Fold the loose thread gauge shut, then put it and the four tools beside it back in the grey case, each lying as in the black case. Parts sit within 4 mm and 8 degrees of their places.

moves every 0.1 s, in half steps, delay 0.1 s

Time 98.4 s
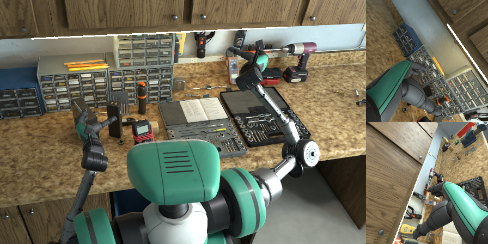C541 R570653518463511592592518535096t515488623i521606624m504606625r487607622l472604602e618707450 L445705480536503593593489464096t515512623i521394624m504394625r487393622l472396602e428770382

hold
Rm500498500
Ri498500500m500481499r500489501l500498501
Ri496500500m500456485r500458494l502476507
Ri495500500m502445462r502437467l506446496
Rm502459456r503450448l507439468
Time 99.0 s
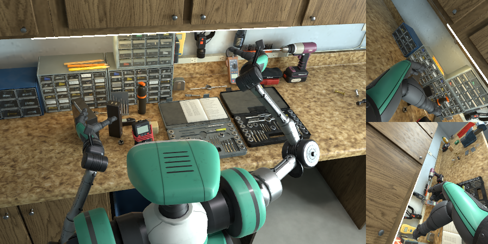C541 R570653518463511592592518535080t515488623i517606624m504561609r488562613l474577609e618707450 L445705480536503593593489464096t515512623i521394624m504394625r487393622l472396602e428770382

Ri498500500m502483469r502477457l505462455
Rl501489465
Rm500499494l500500486
Ri500499500m500500496r500501495l500501494
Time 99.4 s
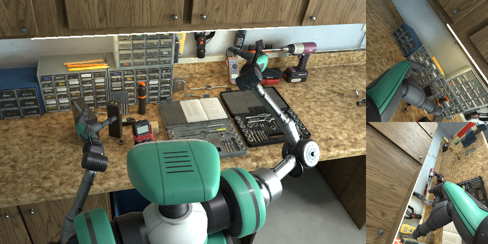C541 R570653518463511592592518535072t515488623i515605624m506544578r490539571l478538563e618707450 L445705480536503593593489464096t515512623i521394624m504394625r487393622l472396602e428770382

R497502500499498501500t500506501i500494501m500500497
R492508497496496501500t500511501i500489501
R476528493489490503500t500512501i500490501
R456552487480482505500t500508500i500493500
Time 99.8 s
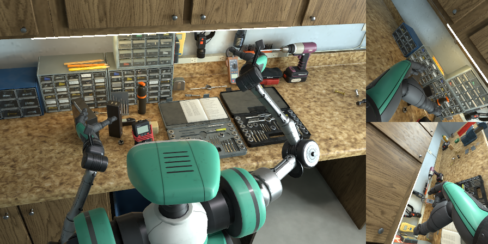C541 R568656518460513591591520537056t515498624i516595625m506544575r490540566l478539560e618708450 L445705480536503593593489464096t515512623i521394624m504394625r487393622l472396602e428770382

R441574482469474508500t500505500i500495499
R432582479460466508500t500504500i500497500
R428584478455460505500t500508500i500492500m500500498r500500498l501500498
R427582476449456502500t499501499i499499499m500500499r500500499l501500500e490510513
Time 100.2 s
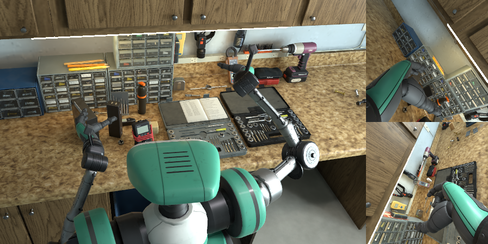C541 R555672513441531574580535548047t515505624i516589625m506544574r490540566l479539560e618710450 L445705480536503593593489464096t515512623i521394624m504394625r487393622l472396602e428770382

R425582478445454501500e481510521
R423580478443452499500m500500501r500500501e477508525
R422584481448454498500t499499500e474508525
R422586481452460494500t501500500e471512528
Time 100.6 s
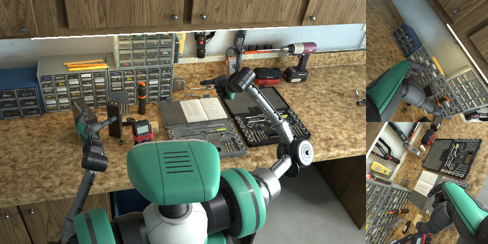C541 R537692507422554532562557554047t514504623i515589624m506544574r490540566l479539560e614711455 L445705480536503593593489465096t515512623i521394624m504394625r487393622l472396602e428770382

R422590481458464491500t501500500e468508528
R421590482462466490500e463512531
R421590479470472490500
R420592475477478491500
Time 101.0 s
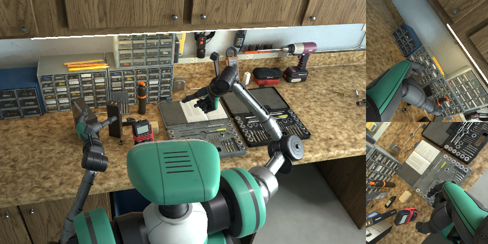C541 R523708503422563503555565552047t515504623i515589624m506544574r490540566l479539560e606714461 L445705480536503593593489465096t515512623i521394624m504394625r487393622l472396602e428770382

R421592468486486494500
R423592464
R424592459497498500500
R426592458
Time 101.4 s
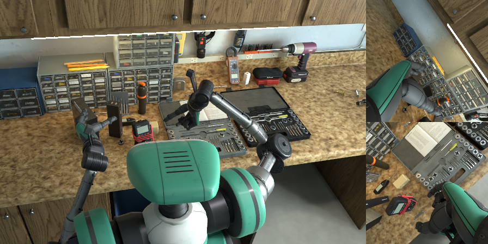C541 R505730494424565494554567551047t515504623i515589624m506544574r490540566l479539560e600721464 L445705480536503593593489465096t515512623i521394624m504394625r487393622l472396602e428770382

R426592458
R424592459499498499500
R427588459
R431582461
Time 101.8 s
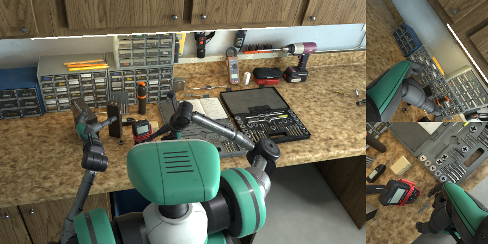C541 R492746487425565492553568551047t515504623i515589624m506544574r490540566l479539560e591730467 L445705480536503593593489465096t515512623i521394624m504394625r487393622l472396602e428770382

R448562470
R469536483
R487516493
hold
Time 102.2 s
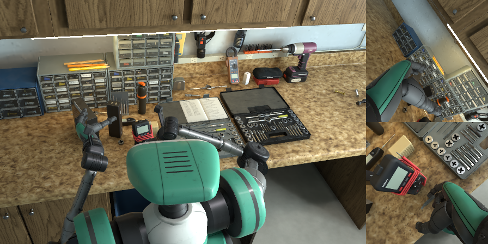C541 R484755483425565493553568551047t515504623i515589624m506544574r490540566l479539560e586735467 L445705480536503593593489464096t515512623i521394624m504394625r487393622l472396602e428770382

hold
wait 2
R501504501
R501508501
R503510503
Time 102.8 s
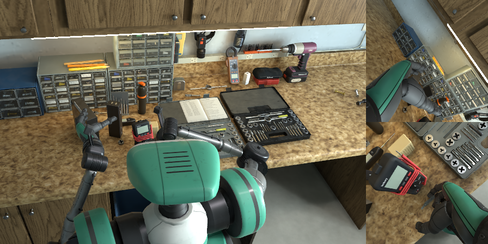C541 R484756483425565492553568551047t515504623i515589624m506544574r490540566l479539560e586735467 L445705480536503593593489464096t515512623i521394624m504394625r487393622l472396602e428770382

R501510501
R501512501
R500512500
R500510500
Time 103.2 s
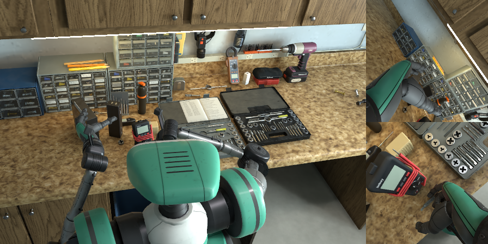C541 R484759483425565492553568551047t515504623i515589624m506544574r490540566l479539560e586736466 L445705480536503593593489464096t515512623i521394624m504394625r487393622l472396602e428770382

R501510499
R501510499
R501510499
R500510500
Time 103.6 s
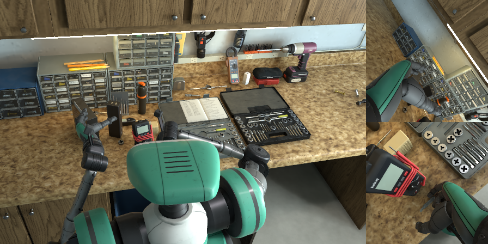C541 R485760483425565492553568551047t515504623i515589624m506544574r490540566l479539560e587737466 L445705480536503593593489464096t515512623i521394624m504394625r487393622l472396602e428770382

R500510500
R500498500
hold
Ri500503501
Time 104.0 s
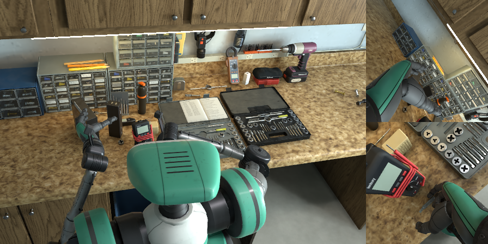C541 R485761483425565493553567551047t515504623i515588624m506544574r490540566l479539560e587737466 L445705480536503593593489464096t515512623i521394624m504394625r487393622l472396602e428770382

Ri500501500
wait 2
R499498496
R497498489
R496498479
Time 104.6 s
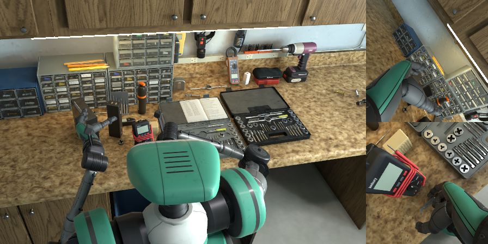C541 R484761483425565492553568551048t515504623i515589624m506544574r490540566l479539560e587737466 L445705480536503593593489464096t515512623i521394624m504394625r487393622l472396602e428770382

R498498475
R498498475
R497496477
R497490486
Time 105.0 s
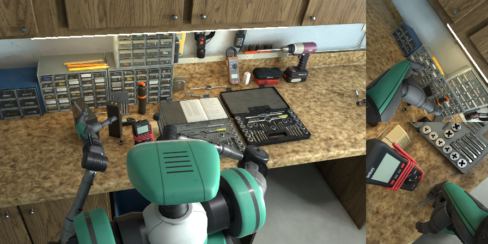C541 R484760478425565493553568551048t515504623i515589624m506544574r490540566l479539560e586738466 L445705480536503593593489464096t515512623i521394624m504394625r487393622l472396602e428770382

R499480496
R500470503
R500470503
R500480500
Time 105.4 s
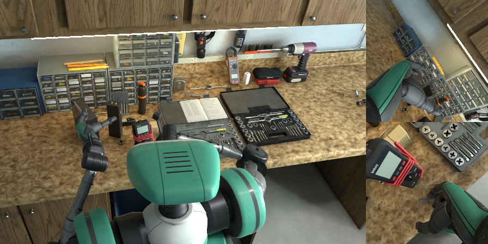C541 R484756477425565493553568551048t515504623i515589624m506544574r490540566l479539560e585736467 L445705480536503593593489464096t515512623i521394624m504394625r487393622l472396602e428770382

hold
hold
hold
R504496501501498499500t500503496i500494492 L497496500497504503500
R510494504504492493500t500508489i501489484 L492492497493508504500
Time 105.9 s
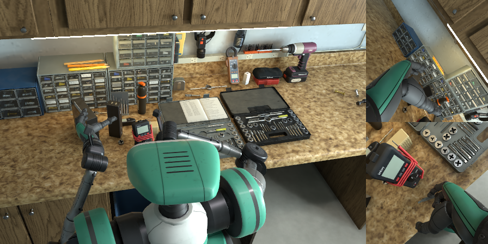C541 R484755477425565492553568551047t515504623i515589624m506544574r490540566l479539560e584736467 L445705480536503593593489464096t515512623i521394624m504394625r487393622l472396602e427770382

R521488510512476480500t500511484i501489485 L479482490483520511500
R528488515519462468500t501511487i502490492 L466472480471534519500
R524496513529452461500t501511493i501490498 L453462457466544528500
R515508507536448459500t501510498 L446458433464550532500
